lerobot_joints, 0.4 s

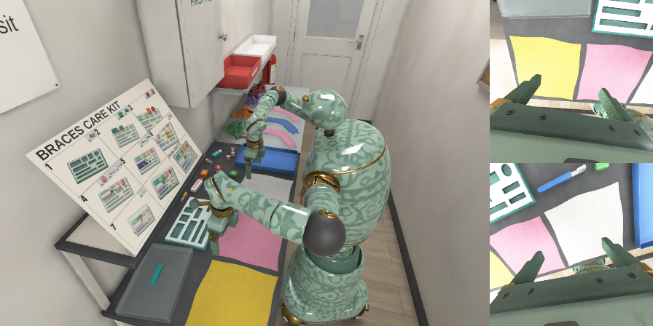R joints 127 4 -92 101 -101 103 -117, 412 55 183, -1 0 -100, 0 -100 0, 110. L joints 37 120 -17 123 148 -98 50, 366 442 202, -1 0 -100, 0 -100 0, 110. Torso joints 195. Base. Camera 110 901 887, 30 -74 -60, -93 -38 0
{"right_j1.pos": 126.7, "right_j2.pos": 4.3, "right_j3.pos": -92.4, "right_j4.pos": 100.6, "right_j5.pos": -101.3, "right_j6.pos": 103.3, "right_j7.pos": -117.3, "right_grip.pos": 100, "left_j1.pos": 37.1, "left_j2.pos": 120.5, "left_j3.pos": -16.9, "left_j4.pos": 122.6, "left_j5.pos": 147.8, "left_j6.pos": -97.8, "left_j7.pos": 50.0, "left_grip.pos": 100, "t1.pos": 194.8, "forward.pos": 0.0, "left.pos": 0.0, "turn_left.pos": 0.0}

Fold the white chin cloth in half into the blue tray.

{"right_j1.pos": 126.6, "right_j2.pos": 4.3, "right_j3.pos": -92.5, "right_j4.pos": 100.4, "right_j5.pos": -101.3, "right_j6.pos": 103.2, "right_j7.pos": -117.4, "right_grip.pos": 100, "left_j1.pos": 36.7, "left_j2.pos": 120.4, "left_j3.pos": -16.5, "left_j4.pos": 122.5, "left_j5.pos": 147.8, "left_j6.pos": -97.8, "left_j7.pos": 50.1, "left_grip.pos": 100, "t1.pos": 195.0, "forward.pos": -67.2, "left.pos": -48.9, "turn_left.pos": 5.6}
